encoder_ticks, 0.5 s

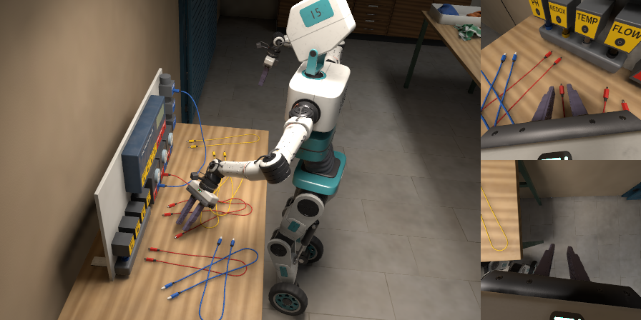R joints 132 90 -127 114 -92 81 -161, 415 -439 191, 25 3 -97, 10 -100 0, 32. L joints 82 92 -115 116 30 -67 109, 377 594 56, 32 56 -76, 88 -48 1, 32. Torso joints 389. Base. Camera -196 1679 1274, 25 -76 -59, -93 -35 6
3550,3069,606,3346,999,2971,214,32,2983,3093,743,3364,2393,1282,3294,32,389,0,0,2048

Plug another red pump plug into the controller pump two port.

3550,3068,606,3346,998,2972,215,32,2967,3085,733,3339,2375,1321,3296,32,389,0,0,2048
